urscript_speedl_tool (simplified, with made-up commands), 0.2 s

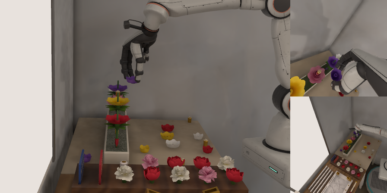R -33 294 1509, 1 100 0, -47 1 88, 51, tips 21 29 177, 34 101 178, 9 101 178, -14 58 87, -30 57 78. Base. Camera 553, 1 24 97, 100 -5 0

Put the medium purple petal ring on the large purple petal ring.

speedl(in_tool([0.061, 0.207, -0.022, 0.00, 0.00, 0.00]), a=5)
rq_move(188)
set_thumb([0.000, 0.000, 0.000])
set_index([0.000, 0.000, 0.000])
set_middle([0.000, 0.000, 0.000])
set_ring([0.000, 0.000, 0.000])
set_little([0.000, 0.000, 0.000])
set_base([0.000, 0.000, 0.00])
